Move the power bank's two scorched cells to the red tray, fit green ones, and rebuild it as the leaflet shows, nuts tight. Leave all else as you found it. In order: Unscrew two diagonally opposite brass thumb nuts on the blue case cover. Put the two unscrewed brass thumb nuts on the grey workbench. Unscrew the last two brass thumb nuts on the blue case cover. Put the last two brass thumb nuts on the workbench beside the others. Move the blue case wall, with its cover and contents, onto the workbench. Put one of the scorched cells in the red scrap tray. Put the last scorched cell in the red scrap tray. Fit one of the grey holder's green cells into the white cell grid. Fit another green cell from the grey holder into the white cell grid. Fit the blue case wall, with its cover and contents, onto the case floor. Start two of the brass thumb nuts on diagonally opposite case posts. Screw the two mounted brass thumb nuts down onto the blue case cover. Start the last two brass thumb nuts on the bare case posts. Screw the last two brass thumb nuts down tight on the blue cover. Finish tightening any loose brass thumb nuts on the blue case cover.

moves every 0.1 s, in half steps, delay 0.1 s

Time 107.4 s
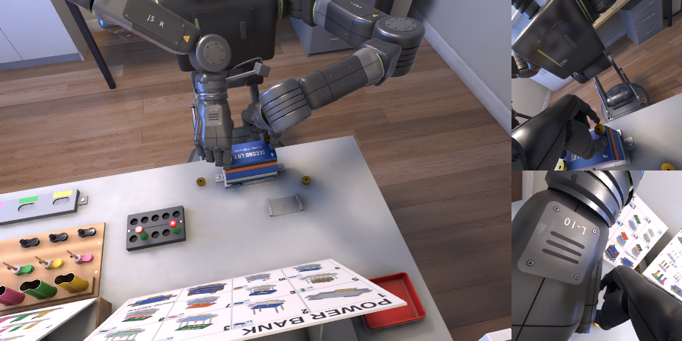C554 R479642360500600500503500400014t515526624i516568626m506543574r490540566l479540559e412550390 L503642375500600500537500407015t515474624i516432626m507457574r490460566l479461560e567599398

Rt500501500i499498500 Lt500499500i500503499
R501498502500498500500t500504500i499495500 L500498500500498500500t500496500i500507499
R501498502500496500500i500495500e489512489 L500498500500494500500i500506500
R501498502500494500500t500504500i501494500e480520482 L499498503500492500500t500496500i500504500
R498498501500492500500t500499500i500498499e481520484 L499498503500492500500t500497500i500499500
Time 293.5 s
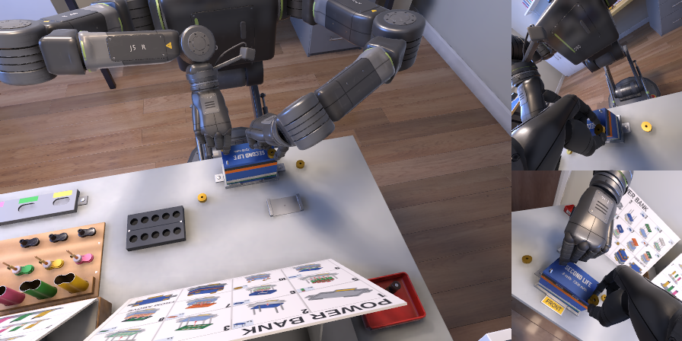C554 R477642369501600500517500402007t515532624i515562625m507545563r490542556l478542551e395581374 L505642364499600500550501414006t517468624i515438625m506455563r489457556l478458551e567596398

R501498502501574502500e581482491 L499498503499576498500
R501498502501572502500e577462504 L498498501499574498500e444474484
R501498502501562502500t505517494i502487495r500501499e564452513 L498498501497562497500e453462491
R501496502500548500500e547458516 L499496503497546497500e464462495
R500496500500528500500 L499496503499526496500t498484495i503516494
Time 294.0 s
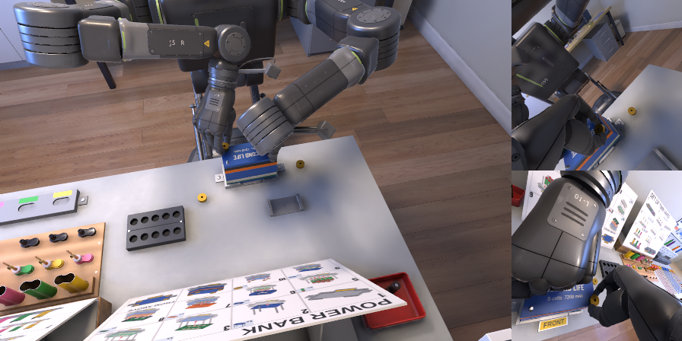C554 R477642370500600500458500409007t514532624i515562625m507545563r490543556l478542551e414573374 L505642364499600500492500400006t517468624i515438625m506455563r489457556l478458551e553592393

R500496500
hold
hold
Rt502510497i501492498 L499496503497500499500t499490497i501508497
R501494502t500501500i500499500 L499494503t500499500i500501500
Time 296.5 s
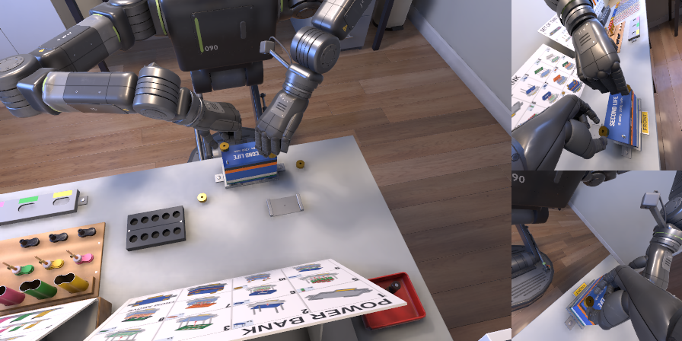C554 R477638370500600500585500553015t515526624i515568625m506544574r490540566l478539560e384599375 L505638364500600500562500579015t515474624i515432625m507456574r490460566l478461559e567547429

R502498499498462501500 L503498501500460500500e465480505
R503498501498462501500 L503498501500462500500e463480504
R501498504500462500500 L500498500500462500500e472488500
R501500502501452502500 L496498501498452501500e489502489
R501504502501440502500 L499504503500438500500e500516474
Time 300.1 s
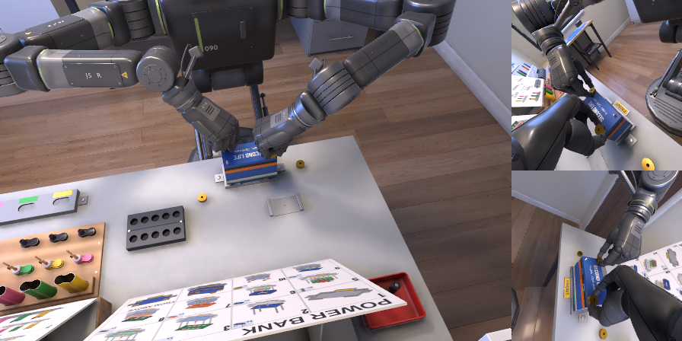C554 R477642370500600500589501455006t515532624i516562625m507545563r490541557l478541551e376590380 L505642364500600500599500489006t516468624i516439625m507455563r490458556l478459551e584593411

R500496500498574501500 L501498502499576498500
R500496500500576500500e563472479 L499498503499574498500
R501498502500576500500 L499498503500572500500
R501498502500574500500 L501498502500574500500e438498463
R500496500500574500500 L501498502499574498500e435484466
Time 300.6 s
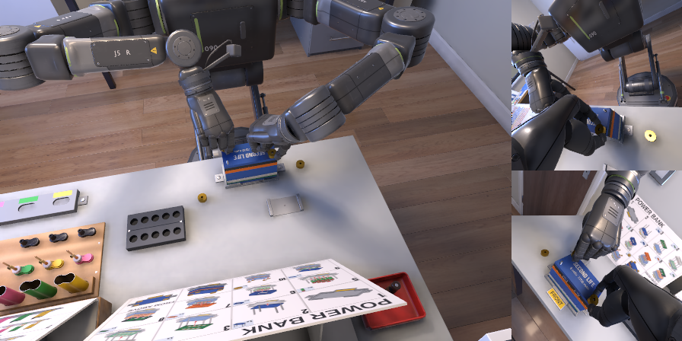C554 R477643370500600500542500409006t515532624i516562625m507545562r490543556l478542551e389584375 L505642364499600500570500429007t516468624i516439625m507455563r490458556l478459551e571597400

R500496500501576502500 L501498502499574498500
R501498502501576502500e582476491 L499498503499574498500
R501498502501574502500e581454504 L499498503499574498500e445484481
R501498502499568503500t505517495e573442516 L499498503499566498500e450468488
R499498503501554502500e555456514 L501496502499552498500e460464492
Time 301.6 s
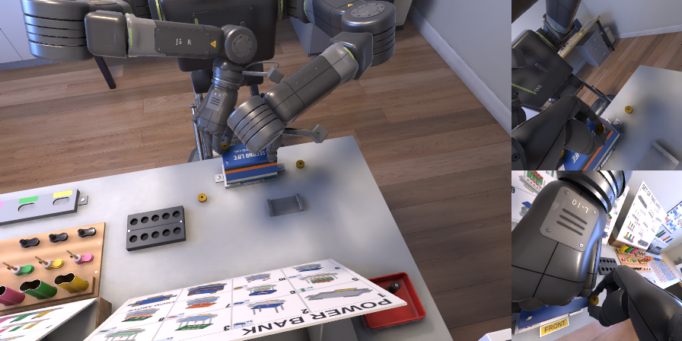C554 R477642370500600500451500413006t514532624i516562625m507545562r490543556l478542551e417571375 L505642364500600500484500401007t516468624i516439625m507455563r490458556l478459551e551589393

Rt503509497i501494498 L499496503t500491498i501508498
R501494502t500501500i500501500 L499494503t500499500i500501500
R499488503500496500500t500499500 L501488502500494500500t500501500i500499500
R498482501500484500500t500499500i500501500 L501482502500484500500t500501500i500499500
R499480503500460500500t500499500i500502500 L501480502500460500500t500502500i500499500
R501484502502436499500t500498500i500503500 L499484503500436500500t500504500i500498500m500500501e536494514
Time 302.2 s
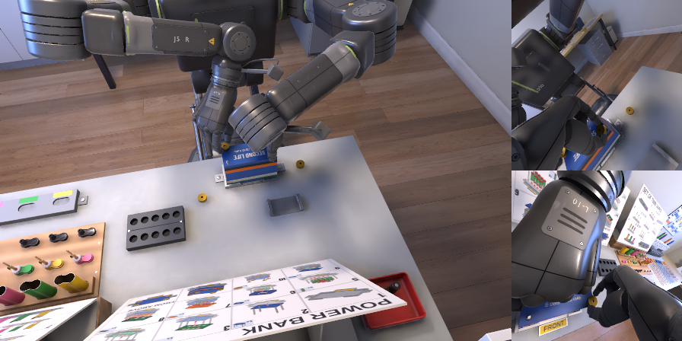C554 R477641369500600500455500410009t514530625i516563625m507545562r490543556l478542551e416570375 L505641364500600500489500401009t516470625i516437625m507455563r490458556l478459551e551588393

R501488502502416499500t501496500m500499505r500498504l500498504e415510508 L501488502500414500500t499504500i499497500m500499503r500502503l500501501e552492522
R499492503500402500500i500502500m500498507r500499503l500499503e397522511 L501492502500402500500i499497500m500502507r500502506l501502505e567490531
R499494503499398498500m500499509r500498506l501498506e389534514 L501494502498398501500m499502508r500501505e578492540
R499498503499396498500i499501500r500499504 L499496503498396501500i500499500m499500504r500500503
R499498503499400498500m499501504r500500504l500500503 L499496503501400502500m500499503r500500502l500500502e575486552
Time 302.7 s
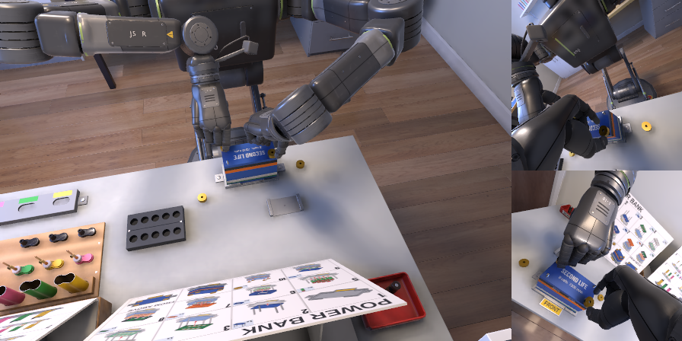C554 R477638369499600500529501404014t515526624i516567625m507543569r490541560l478540555e394574378 L505638364501600500560499420014t516474625i515433625m507457570r490460561l479461555e566586400

R499500503500402500500r500500502l500500502 L501498502501402502500m500500502r500500502
R501498502502408499500m500500502r500500502 L501498502499408503500m500501503r500500502l500500502
R501498502501414497500r500500502e464536508 L501498504498414501500m500500502r500500502e544462556
R500498500501418497500m500500501r500500502l500500501 L501498504498416501500r500500502l500500502
R500498500501416497500r500499501e498562484 L501496502498416501500m500500501r500500502e514436550
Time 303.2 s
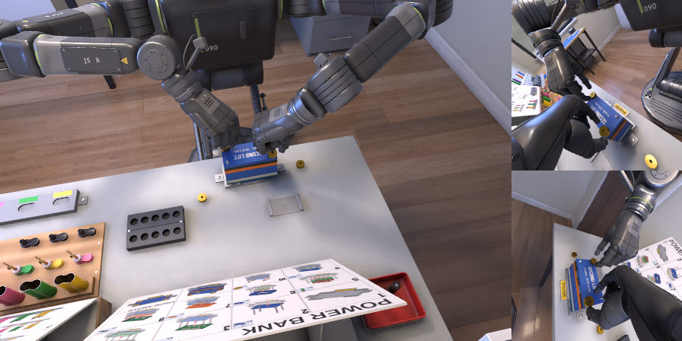C554 R477638370499600500591501460014t515526624i515567625m506543574r490541565l478539559e376585382 L505638364500600500600500493015t516474625i515432625m506457573r490460564l478461558e582580414

R501498502502416499500e515584472 L499498503498418501500
R499500503500414500500 L498498501500414500500l501500501
R498500501500412500500l501500500 L494498502500412500500e408362544
R501498502499420498500 L497496503498422501500
R499500503499440498500 L501498504498442501500e395404529
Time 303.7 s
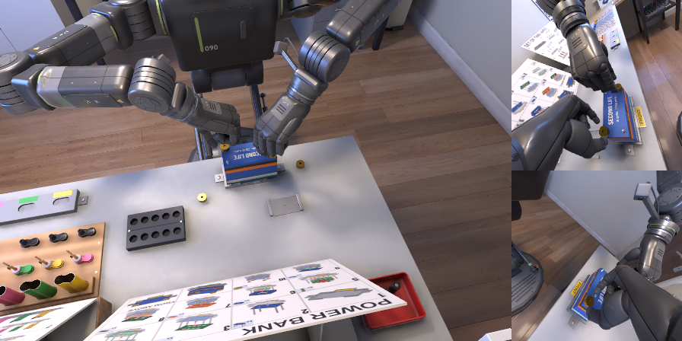C554 R477638369499600500594500534014t515526624i515567625m506543574r490540566l478539560e381600376 L504639364500600501576499565015t516474625i515432625m506457574r490460566l479461559e575555426

R499500503500458500500 L503500501500458500500e444458512
R503502501501466502500 L503502501500464500500e466482501
R503506501499468503500 L503506501500466500500e470488499
R501510502498472501500 L499510503500472500500e477496492
R499514503500478500500 L496514501500478500500e496508484
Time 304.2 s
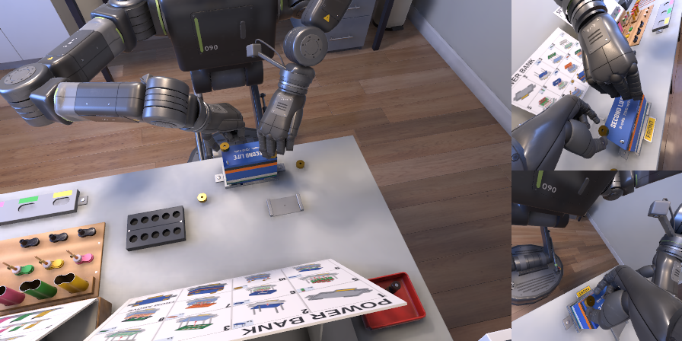C554 R477639370500600500572500570014t515526624i515567625m506543574r490540566l479539559e390603372 L505639364500600500544500590015t516474625i515432625m506457574r490460566l479461560e558541430

R501514502500488500500 L498512501498486501500e510516483
R500512500500494500500 L501510502e514516486
L501502502500498500500e508508493
Le502504495
hold
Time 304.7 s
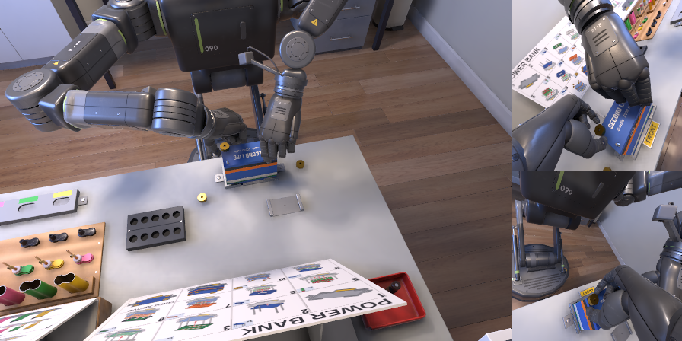C554 R477642369500600500563500577014t515526624i515567625m506543574r490540566l479539559e392605371 L505642364500600500534500594015t516474625i515432625m506457574r490460566l479461560e559544427

hold
R501498502498504501500t500505500i500497500 L501500502500502500500t499494500i500505500
R501498502498506501500 L501500502500506500500e516512496
R499498503500506500500t500505500i500496500 L501500502500506500500t500494500i500505500e524516495
R499498503500508500500t500504500i500496500 L501500502498508501500t500494500i500506500e524516495
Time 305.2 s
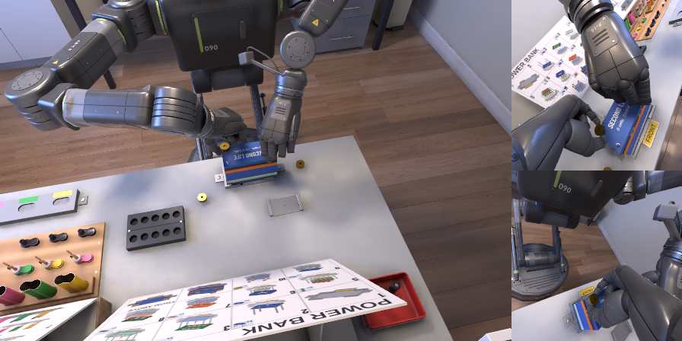C554 R477642369500600500565500576010t515529624i515566625m506543574r490540566l479539559e392605371 L505642364500600500535500594010t515471625i515436626m506457574r490460566l479461560e560544427

R501498502500510500500t500502500i500501500 L501500502498510501500t500491498i501508498m500500499r500500499l500500499e522514496
R501498502500516500500t501507498i501493498m500500499r500500499l500500499 L501500502500516500500t501484494i503515494m500500497r500500497l500500497e526518496
R501500502500528500500t501515495i502485495m500500497r500500497l500500497 L500500500500528500500t501478491i504521491e543534494
R501498502500540500500t502521492i503480493 L498500501500540500500m500500497r500500497l501500497e565556489
R501498502500550500500m500500497r500500497l501500497 L499498503500550500500t500478492i503520492m500500497r500500497e582582484
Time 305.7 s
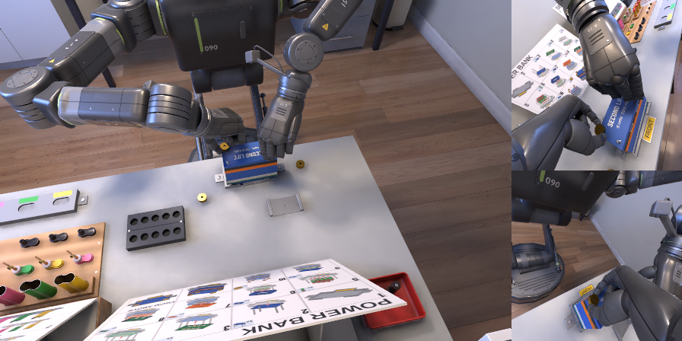C554 R477643370500600500575500566007t514532624i515564625m506544573r490540565l479539558e389605372 L505642364500600500548500588006t516469624i516438625m506456572r491460564l479461557e567550426

R500496500499556498500t504520493m500500497r500500497 L501498502500556500500m500500497l500500498
R500496500499558498500i503481493m500500497r500500497l501501498 L501498502498558501500t501478492m500500497r499500497l500500498
R499498503499558498500m500500497r500500497l500500498 L499498503498560501500
R501498502500556500500e472476516 L501498502500560500500m500500497r500499497l500499498
R500496500500556500500m500500497r500501497l500500498 L501498502500558500500
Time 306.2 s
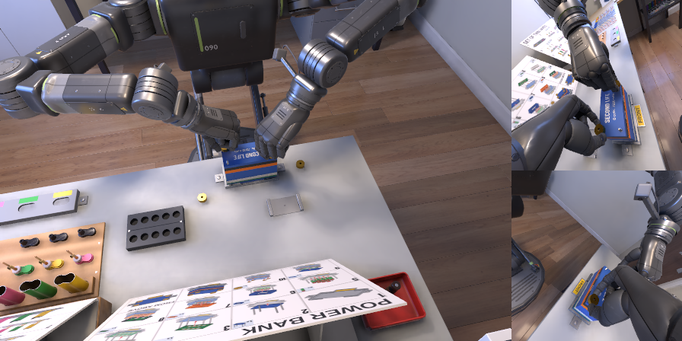C554 R477643370500600500597500523006t515532624i515563625m506544568r490540560l479540554e379602377 L505643364500600500583500556006t516468624i515438625m507456568r490460560l479461554e585571422

R500496500500550500500 L499498503500552500500i504521492m500500497r500499498l500499498
R501496502500542500500m500500497l500501498 L499498503498542501500e496532480
R501496502500524500500 L499498503498524501500
Ri503482494m500501498r499501499l500501499 Lt500478492m500499498r500499499l500499499
L499498503500502500500t500481494i502518494
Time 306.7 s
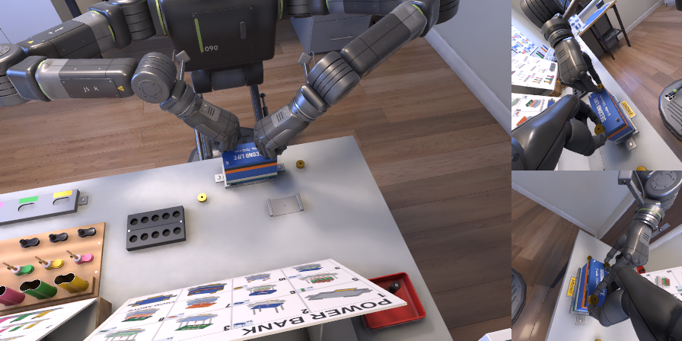C554 R477642370500600500599500484006t514532624i515562625m507544564r491541557l479540552e376596380 L505642364500600499598501519006t516468624i517438625m507456564r490459557l478459552e587583417

Lt500483495i501515495
Rr500502499l500501500 L500498500t501481494i501516494r499499499
R499498503500502500500 Lt502477492i502519493
R499500503500510500500 L500498500500508500500t503477492
R499500503500522500500 L500498500500520500500
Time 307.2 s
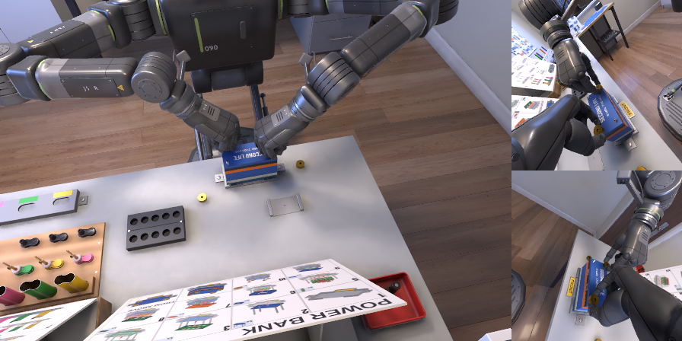C554 R477642370500600500599500484006t514532624i515563625m507545563r490543556l478542551e375596380 L504642365499600500598501518006t514468624i516439625m507455562r490457556l478458551e587583417

R501498502500534500500 L500498500499534498500
R500498500498542501500t506521492 L499498498499542498500
R498498501498538501500 L499498498500538500500
R499498503500522500500 L500498500500522500500
R501500502500480500500 L498500501500480500500e507484512
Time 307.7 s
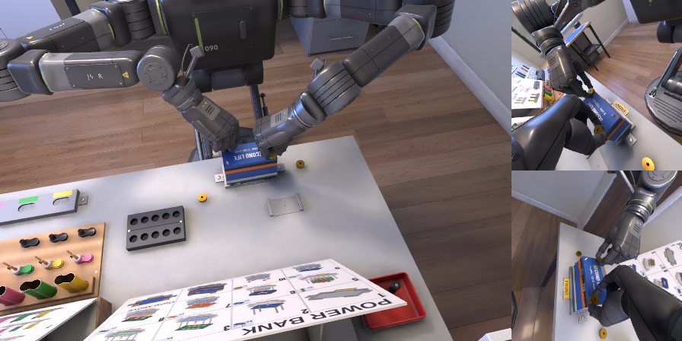C554 R477642369500600500590500457006t514533624i516563625m507545563r490543556l478542551e376594380 L505642364500600500600500491005t518468625i516439625m507455562r490457556l478458551e584589412

R501498502500440500500 L498500501500442500500t498479492i503520492
R501498502500446500500e496510500 L500498500500446500500
R501498502 L500498500498474501500
R501498502500494500500t500519493
hold
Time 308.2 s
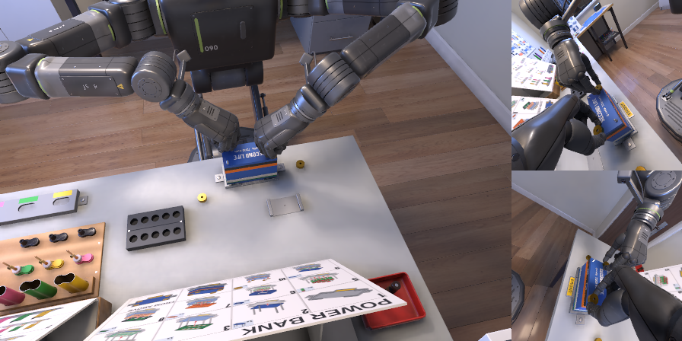C554 R477642369500600500599500483006t519533624i515563625m507545563r490543556l478542551e375595380 L504642365499600500598500518005t515468624i517440625m507455562r490457556l478458551e587584417

hold
R499498503500510500500
R499498503500522500500t498519493i503481493
R501500502500534500500
R501500502500542500500
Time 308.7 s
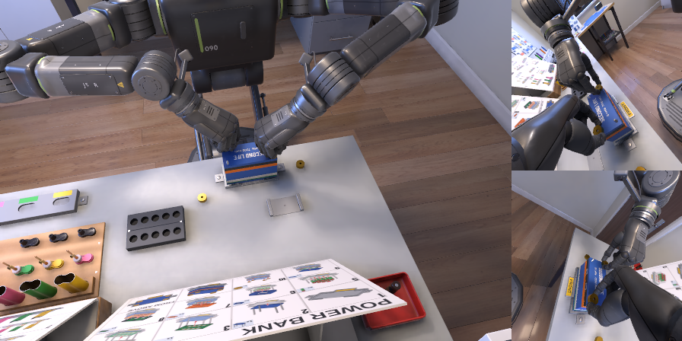C554 R477642369500600500597500477006t518533624i515563625m507545563r490543556l478542551e375595380 L505642365499600500598501518005t515468624i517440625m507455562r490457556l478458551e587584417

R501498502500538500500
R498500501500524500500 Lt503478492i502518493
R498500501500482500500t504520493
R498500501501442502500
R500498500500444500500 L499498498
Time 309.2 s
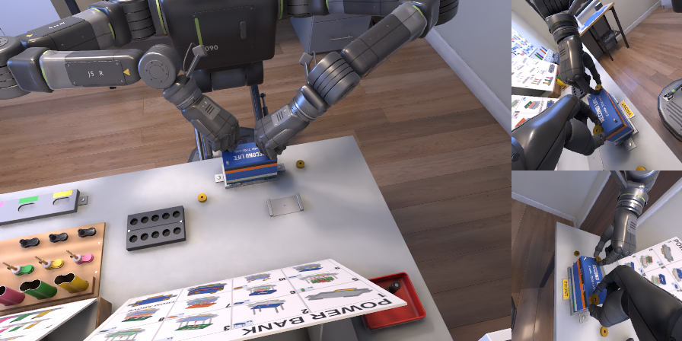C554 R477642370500600500591500459006t514533624i515563625m507545563r490543556l478542551e376593380 L505642365499600500598501518005t515467624i517440625m507455562r490457556l478458551e587584417

R501498502499474498500
hold
R500498504500498500500
Re504492500
R501498502t499519493
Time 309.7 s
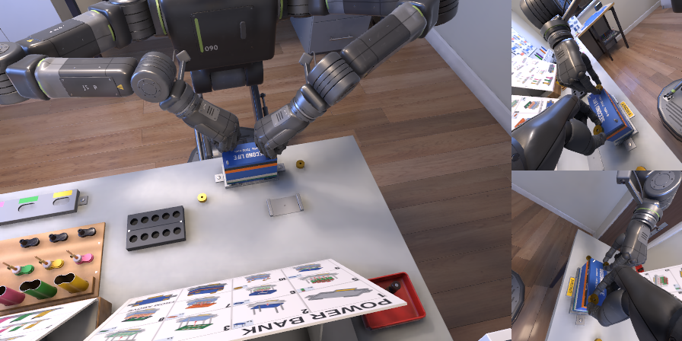C554 R477642370500600500599500484006t517533624i515563625m507545563r490543556l478542551e375596380 L505642365499600500598501518005t516467624i517440625m507455562r490457556l478458551e587584417

hold
hold
R499500503500508500500 L500498500500506500500
R499500503500518500500 L500498500499516498500
R501498502500530500500 L499498498499528498500
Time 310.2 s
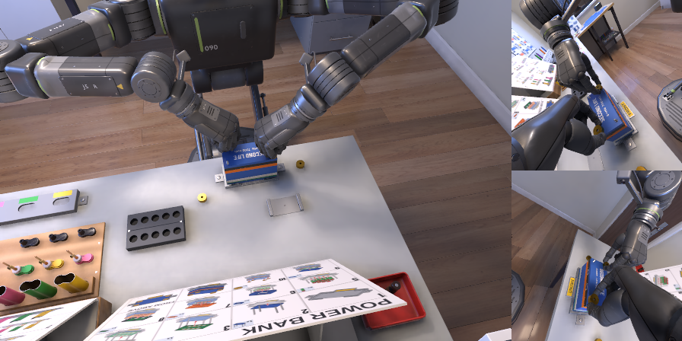C554 R477642370500600500598500482006t517533624i515563625m507545563r490543556l478542551e375595380 L505642365499600500599501517005t516467624i517440625m507455562r490457556l478458551e587584417

R500498500500540500500 L499498498500540500500
R500498500500538500500 L499498498500540500500e485518478
R500500500500530500500 L500498500500532500500
R498500501498520501500 L500500500500520500500
hold
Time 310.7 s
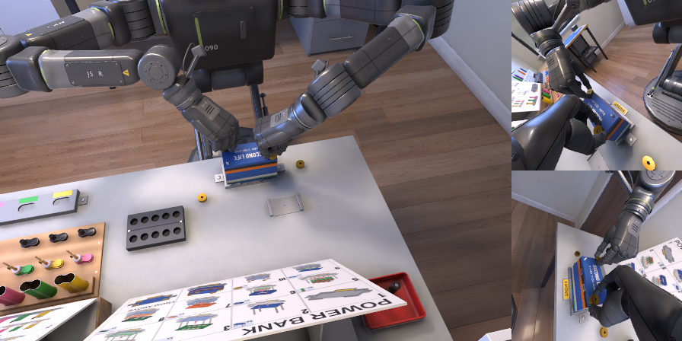C554 R477642370501600500589500454006t513533624i515563625m507545563r490543556l478542551e376592380 L505642364500600500599500487004t519467624i517440625m507455562r490457556l478458551e583588412

R498500501501502502500
Rt505520494
Lt497480492
hold
hold
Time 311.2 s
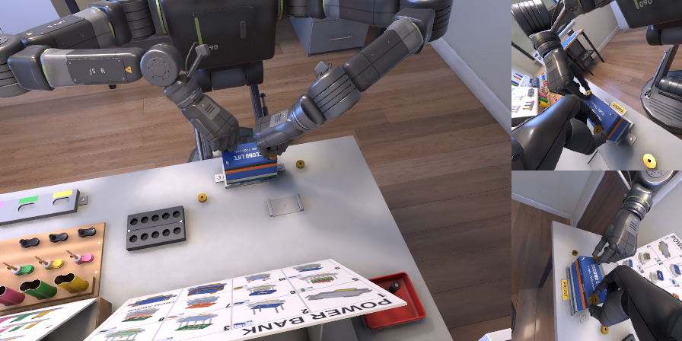C554 R477642370500600500587500451006t513533624i515563625m507545563r490543556l478542551e377592380 L505642364499600500599501484004t519466624i517440625m507455562r490457556l478458551e583589411

Rt506520493 L498498501499504498500
L498498501499510498500
L498498501500518500500
L500498500500526500500
L499498498500526500500
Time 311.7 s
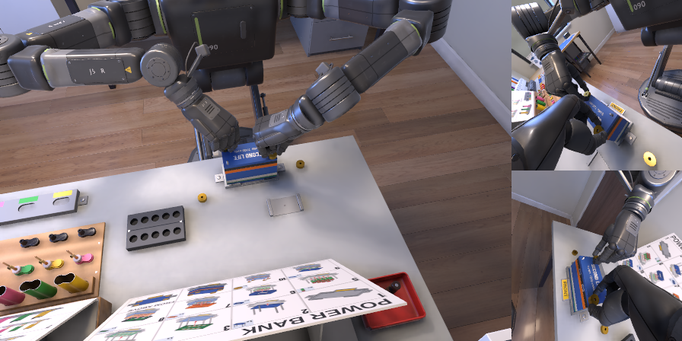C554 R477642370500600500587500451006t514533624i515563625m507545563r490543556l478542551e377592380 L505642365500600500597500477004t519466624i517440625m507455562r490457556l478458551e582590410

L497498499499520498500t496480493i503519492e484498487
L498498501497512499500
hold
L498498501500502500500
hold
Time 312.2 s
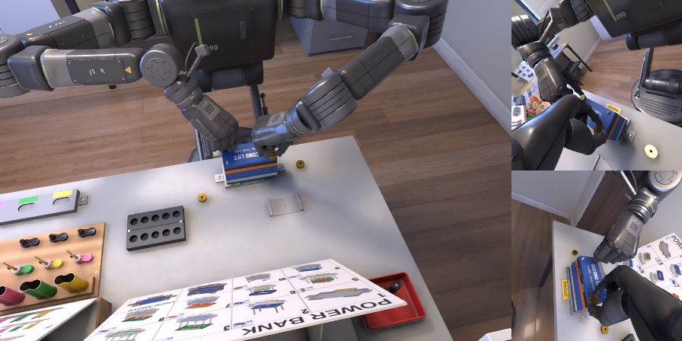C554 R477642370500600500587500451006t514533624i515563625m507545563r490543556l478542551e377592380 L505642364500600500593500463004t519467624i519440625m507455562r490457556l478458551e579590407

hold
L498498501500508500500
L498498501500514500500
L498498501500522500500
L498498501500526500500
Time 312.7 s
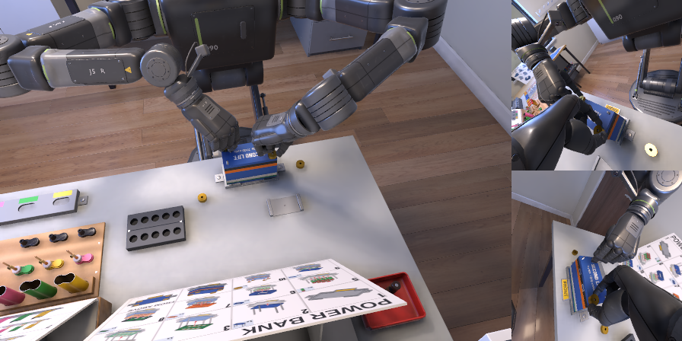C554 R477642370500600500587500451006t514533624i515563625m507545563r490543556l478542551e377592380 L505642365500600500591500459004t519467624i519440625m507455562r490457556l478458551e578591406

L498498501500524500500
L497498499498518501500
L495498498498510501500t498480492i499513494
hold
hold
